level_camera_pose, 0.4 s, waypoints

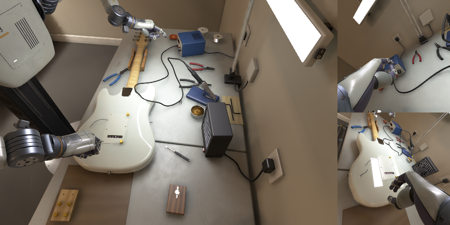R -272 593 289, 0 100 0, 69 0 72, 17, tips 15 31 124, 24 63 125, 6 63 125, -10 40 66, -22 39 59. L -79 578 938, 36 93 9, -90 37 -22, 0, tips 33 -78 94, 29 -110 121, 5 -40 64, -10 -37 59, -22 -37 54. Base. Camera 716, 0 79 61, 100 0 0
R432648322500600500569500572017t500500500i500500500m500500500r500500500l500500500 L480645485536593509410537478000t500500500i500500500m500500500r500500500l500500500 B500500500

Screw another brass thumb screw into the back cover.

R426648311500600500518500598017m500501500l500500499
